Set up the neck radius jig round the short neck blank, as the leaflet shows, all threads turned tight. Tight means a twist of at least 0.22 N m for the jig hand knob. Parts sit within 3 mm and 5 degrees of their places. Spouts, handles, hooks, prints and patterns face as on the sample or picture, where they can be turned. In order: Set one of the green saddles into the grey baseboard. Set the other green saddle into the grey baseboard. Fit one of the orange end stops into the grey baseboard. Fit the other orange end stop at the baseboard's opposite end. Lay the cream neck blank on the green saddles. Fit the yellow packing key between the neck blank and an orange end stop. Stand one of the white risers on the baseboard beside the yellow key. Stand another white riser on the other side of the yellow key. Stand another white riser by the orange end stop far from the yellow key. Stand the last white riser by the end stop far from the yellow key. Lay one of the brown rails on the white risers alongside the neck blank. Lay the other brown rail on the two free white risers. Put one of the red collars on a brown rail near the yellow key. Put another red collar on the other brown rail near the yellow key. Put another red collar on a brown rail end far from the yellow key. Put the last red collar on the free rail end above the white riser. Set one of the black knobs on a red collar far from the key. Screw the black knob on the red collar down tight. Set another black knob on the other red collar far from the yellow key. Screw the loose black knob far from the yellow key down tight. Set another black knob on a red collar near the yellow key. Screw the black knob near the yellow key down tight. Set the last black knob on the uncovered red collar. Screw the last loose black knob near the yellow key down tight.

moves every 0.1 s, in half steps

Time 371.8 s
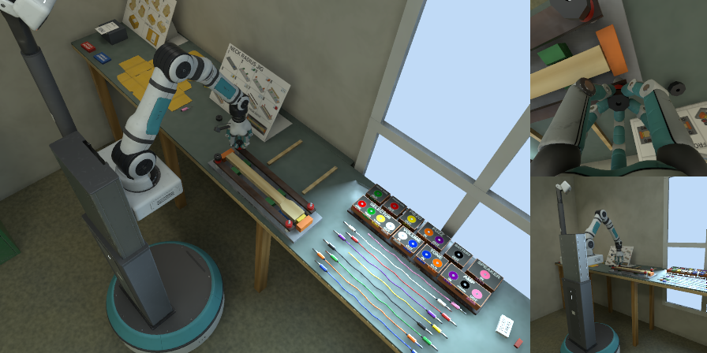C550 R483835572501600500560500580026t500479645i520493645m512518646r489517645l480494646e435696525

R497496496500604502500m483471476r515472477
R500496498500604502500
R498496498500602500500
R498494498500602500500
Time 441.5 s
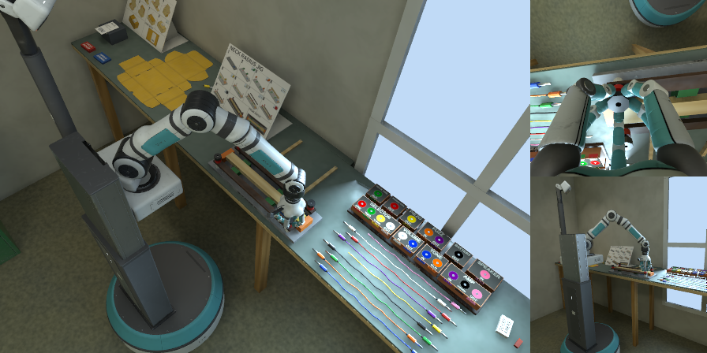C550 R535835471500600500541500591027t500479646i519494645m514517646r487518645l479493645e460704480

R500494498500602500500t500514493i481506489r511484490
R500494498500602500500
R500494498500604498500t500513493i482505489r510485490
R500494498500604498500l517506490
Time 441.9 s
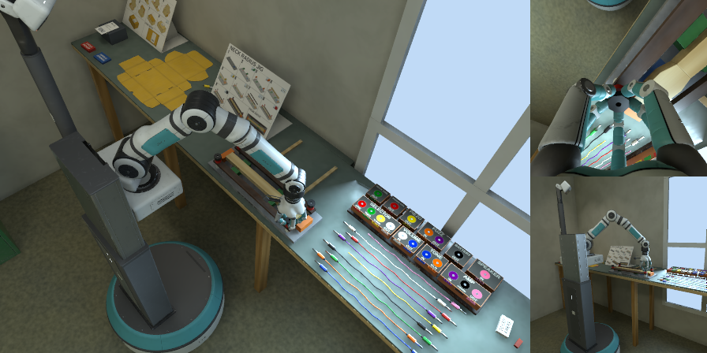C550 R535835471500600500594500535027t500479646i519494645m514517646r487518645l480493645e460704480

R500494498500604500500
R499494496500604500500i483505490m485484488r510486491
R499494496500602498500
R499494496500602498500
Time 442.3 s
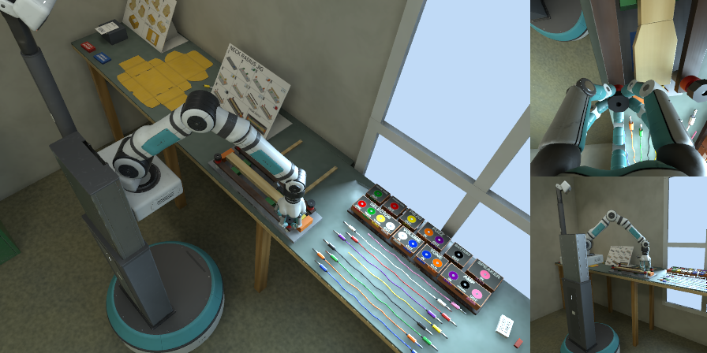C550 R535835471500600500595500467027t500479646i519494645m514517646r487518645l480493645e460704480

R499494496500604500500
R497494496500604500500
R497494496500604500500
R497494496500604500500
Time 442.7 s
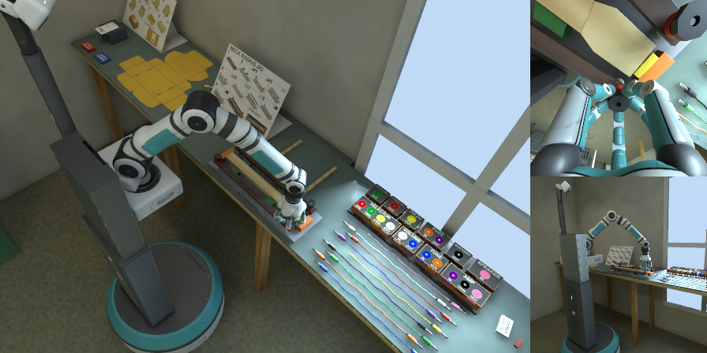C550 R536835471500600501533501406027t500479646i519494645m514517646r487518645l480493645e460704479

R497494496500602500500
R497494496498602500500
R495494497498604500500
R495494497500604498500
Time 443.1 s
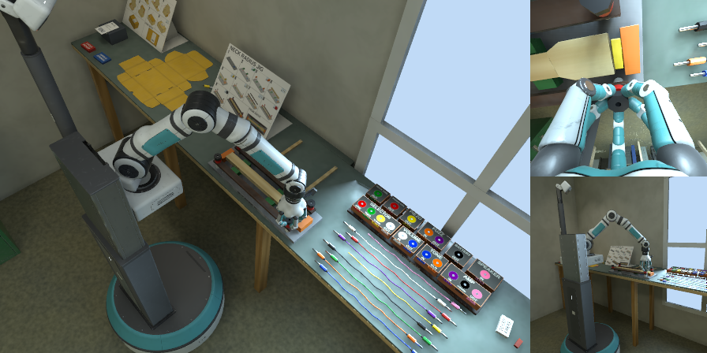C550 R536835471500600500457500410027t500479646i519494645m514517646r487518645l480492645e460704479

R495494497500602500500
R496494499500602500500
R496494499500604500500
R496494499500602500500
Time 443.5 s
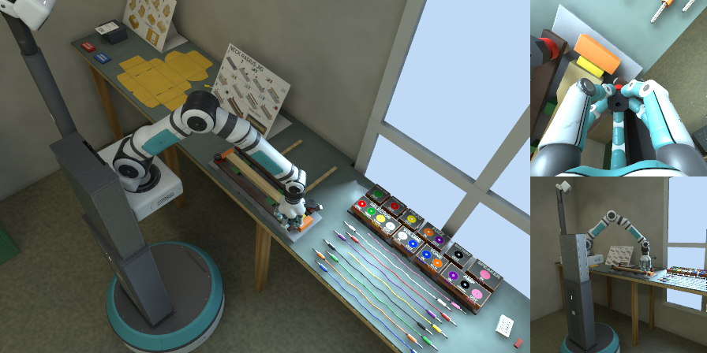C550 R536835471500600500405500467027t500479646i519494645m513517646r487518645l480492645e460704479

R496494499500572500500i483504490m484485488r511487491l517508490
R496492499500530500500
hold
hold
Rt500509495i489503494m490490493r508491494l512505494
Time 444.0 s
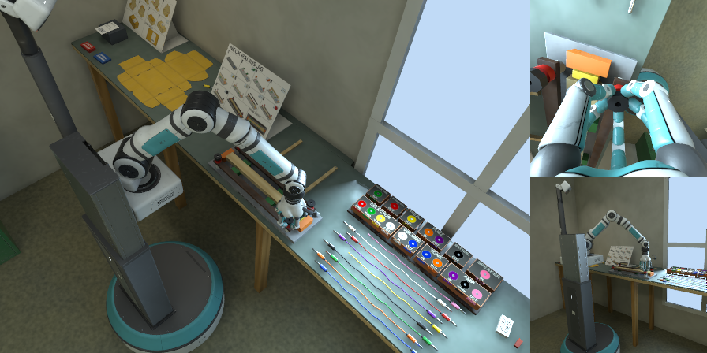C550 R536835470500600500401500490027t500479646i519494645m513517646r487518645l479493646e460704479

R496494501498498500500t500502499i497501499m497497499r502498499l503501499
Rt500499500i501500500m500501500r500501500l499500500
R496494501500494500500m500501500r500501500
R498496498500482500500t500500499i500500499m500501499r500501499
